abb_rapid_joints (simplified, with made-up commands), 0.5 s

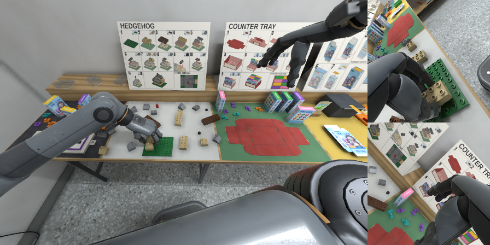R joints 94 135 -73 119 -68 70 -173, 400 -377 306, 0 0 -100, 100 1 0, 96, tips 17 -13 122, 29 106 123, 6 107 125, -18 107 121. L joints 42 58 -43 127 96 -73 -37, 419 56 42, 0 1 -100, 25 97 1, 26, tips 17 -25 123, 25 -68 125, 6 -67 124, -13 -42 56. Torso joints 528. Head -14 51. Camera 124 -19 497, 61 -15 -77, -24 -97 0
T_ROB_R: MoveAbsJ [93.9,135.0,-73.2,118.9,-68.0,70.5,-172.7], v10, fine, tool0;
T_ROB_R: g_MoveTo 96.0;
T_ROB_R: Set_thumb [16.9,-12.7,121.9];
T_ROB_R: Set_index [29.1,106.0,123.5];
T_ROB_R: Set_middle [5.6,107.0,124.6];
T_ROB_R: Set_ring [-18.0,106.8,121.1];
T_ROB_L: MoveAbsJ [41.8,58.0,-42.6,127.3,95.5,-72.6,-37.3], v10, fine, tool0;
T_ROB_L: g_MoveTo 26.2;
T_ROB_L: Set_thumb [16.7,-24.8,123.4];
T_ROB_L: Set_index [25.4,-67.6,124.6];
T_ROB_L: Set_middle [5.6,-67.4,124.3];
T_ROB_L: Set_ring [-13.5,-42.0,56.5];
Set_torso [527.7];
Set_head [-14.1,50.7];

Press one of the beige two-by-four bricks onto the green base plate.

T_ROB_R: Set_thumb [16.8,-12.7,121.9];
T_ROB_L: MoveAbsJ [41.6,57.1,-42.8,125.7,97.1,-73.5,-40.7], v20, fine, tool0;
T_ROB_L: g_MoveTo 11.3;
T_ROB_L: Set_thumb [18.6,-43.4,118.5];
T_ROB_L: Set_index [24.4,-57.4,121.7];
T_ROB_L: Set_middle [5.6,-57.6,120.5];
T_ROB_L: Set_ring [-13.3,-41.3,57.0];
